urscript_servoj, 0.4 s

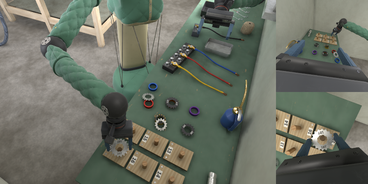R joints 73 39 -65 73 -119 85 42, 1017 -361 80, 31 -7 -95, -22 -98 0, 75. L joints 70 62 -61 132 46 -40 -140, 728 142 312, 74 -62 -27, -65 -75 -6, 110. Torso joints 630. Camera 1298 -368 781, -59 17 -79, 28 96 0
servoj([1.2760, 0.6881, -1.1359, 1.2787, -2.0837, 1.4856, 0.7295]) # right
rq_move(80) # right
servoj([1.2213, 1.0769, -1.0670, 2.2976, 0.8092, -0.7029, -2.4370]) # left
rq_move(0) # left
set_torso([0.630])

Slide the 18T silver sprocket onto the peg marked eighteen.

servoj([1.2598, 0.6858, -1.1408, 1.2705, -2.0909, 1.4646, 0.7286]) # right
rq_move(88) # right
